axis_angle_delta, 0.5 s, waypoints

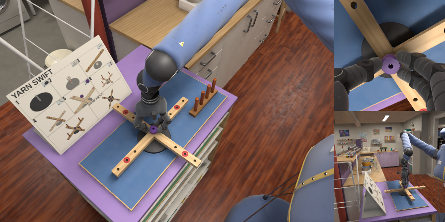R 725 122 96, 0 1 -100, -65 -76 -1, 22, tips 0 -23 176, 15 20 178, -15 24 178. Camera 408 523 908, 31 -50 -81, -85 -53 0

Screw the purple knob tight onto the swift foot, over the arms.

position: -0.2 -0.2 -0.1; rotation: 0.00 0.01 -1.00 53.6; gripper: 0.7; thumb: 0.0 1.3 -0.4; index: 0.0 -1.0 -0.3; middle: 0.0 -1.0 -0.3
